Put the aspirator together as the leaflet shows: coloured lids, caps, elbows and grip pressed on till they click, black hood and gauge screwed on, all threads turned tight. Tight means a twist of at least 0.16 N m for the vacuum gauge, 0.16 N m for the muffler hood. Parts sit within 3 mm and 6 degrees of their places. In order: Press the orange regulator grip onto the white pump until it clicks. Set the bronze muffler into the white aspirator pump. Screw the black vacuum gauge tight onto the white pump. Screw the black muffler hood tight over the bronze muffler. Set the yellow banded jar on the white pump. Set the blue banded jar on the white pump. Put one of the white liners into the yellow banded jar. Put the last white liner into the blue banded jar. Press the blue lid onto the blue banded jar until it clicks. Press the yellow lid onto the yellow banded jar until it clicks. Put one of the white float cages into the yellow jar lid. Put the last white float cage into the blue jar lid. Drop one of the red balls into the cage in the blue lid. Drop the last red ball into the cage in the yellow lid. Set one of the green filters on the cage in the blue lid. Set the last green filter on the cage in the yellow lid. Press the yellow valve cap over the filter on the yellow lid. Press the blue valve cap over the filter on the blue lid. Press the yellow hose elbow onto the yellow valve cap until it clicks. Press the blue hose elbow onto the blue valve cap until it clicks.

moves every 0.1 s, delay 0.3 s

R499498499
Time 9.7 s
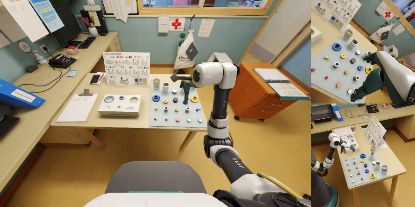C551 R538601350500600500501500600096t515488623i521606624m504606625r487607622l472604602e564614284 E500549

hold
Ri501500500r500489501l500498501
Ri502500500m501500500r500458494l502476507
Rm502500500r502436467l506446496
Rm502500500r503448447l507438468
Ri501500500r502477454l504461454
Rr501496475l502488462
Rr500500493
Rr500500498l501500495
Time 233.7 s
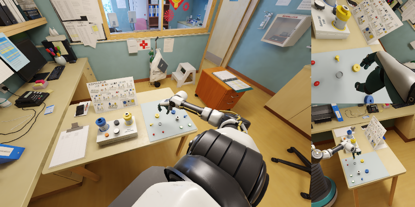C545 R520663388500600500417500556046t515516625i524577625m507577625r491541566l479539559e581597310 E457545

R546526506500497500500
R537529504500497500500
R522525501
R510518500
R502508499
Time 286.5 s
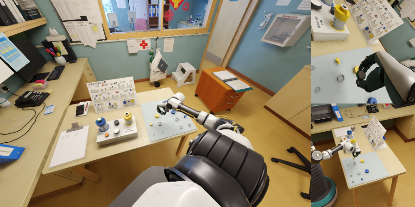C545 R510663387499600499420500561025t515526624i524565625m507565625r490542559l478540554e575605308 E457545

R444484492500503500500
R443484490500503500500
R443484489500503500500
R444485488500503500500
R445486488501503500500
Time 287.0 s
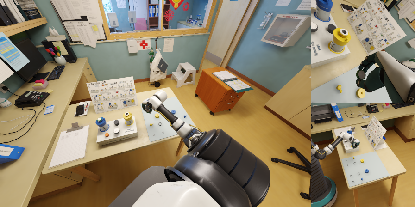C545 R482656386500600499424500565025t515526624i524565625m507565625r490542559l478540554e544623306 E457545

R448489489501503499500
R454492490
R468497493500501500500
R481501495
R493502497
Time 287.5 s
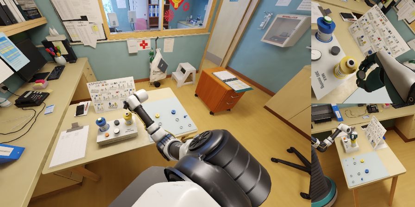C545 R454650381500600500428500569025t515526624i524565625m507565625r490542559l478540554e512626301 E457545

R497499498
hold
hold
hold
hold
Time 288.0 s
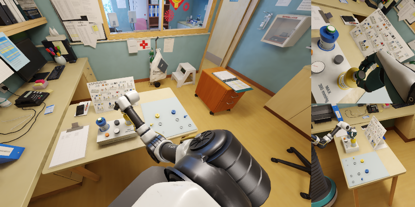C545 R445650379500600499429500570025t515526624i524565625m507565625r490542559l478540554e502624299 E457545

R501499498
hold
hold
hold
R500501499
R500504500501501499500
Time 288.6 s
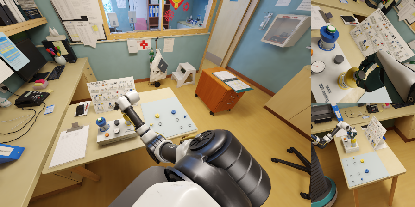C545 R445650379500600499428500570025t515526624i524565625m507565625r490542559l478540554e503624299 E457545

R500507500
R500507499
R500506499
R500504499
R500502499t501507499
hold
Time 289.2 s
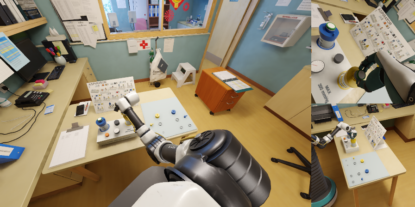C545 R445653380501600500429500571025t515526624i524565625m507565625r490542559l478540554e503625298 E457545

hold
R500498498
hold
Rt500503500i500499500m500498500
R500497499t499500500i500499500m500499500
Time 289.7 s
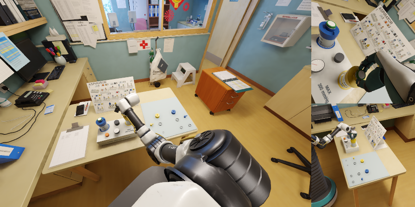C545 R445654380501600500429500570024t516526625i524565625m507565625r490542559l478540554e503625298 E457545

Rt500498500i500502500m500502500
Rt500496500i500504500m500504500
R500495498t500490499i500512500m500512499r500500502l500500501
R500488498t500485499i500517500m500518499r500498503l501499503
R506481501m500514500r500498503l501498503
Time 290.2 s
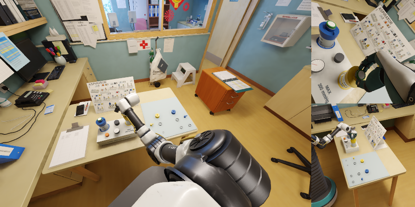C545 R445654380501600500429500571027t515524625i524566625m507566626r490542559l478540554e503625298 E457545

R517475506500501500500t500493500r500498503l501499503
R531482512500503500500r500500502
R542499516500505500500i499501500r500500502l500500502
R548515518500506500500
R549521519500506500500r500500502l500500502
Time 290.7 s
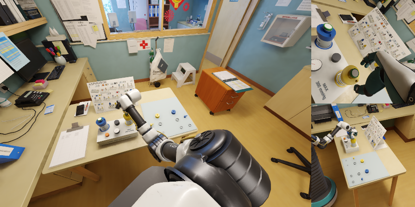C545 R448648381501600500429500571059t515509624i524583625m507584625r490539563l479539557e505624300 E457545

R548524519500506500500
R547525519500506500500r500501501
R547525518500506500500
R547524518501506500500
R547526518501507500500
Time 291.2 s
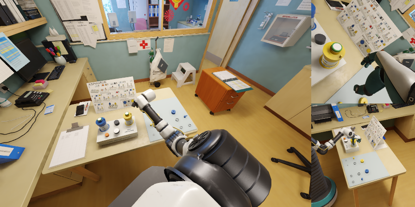C545 R473656391501600500437500578060t515509624i523584625m507584626r490540566l479539560e525625305 E457545

R546529518501506500500
R540532516500506500500
R533535512500505500500
R522532508
R511524504501502500500
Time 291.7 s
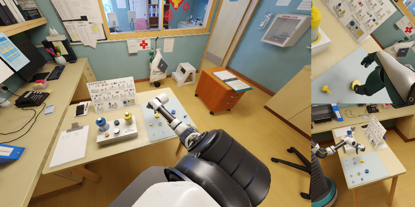C545 R496670400501600500446500584060t515509624i523584625m507584626r490540566l479539560e543622308 E457545

R503513501
R500505499
hold
hold
R499504498t500505500i500495500m500495500
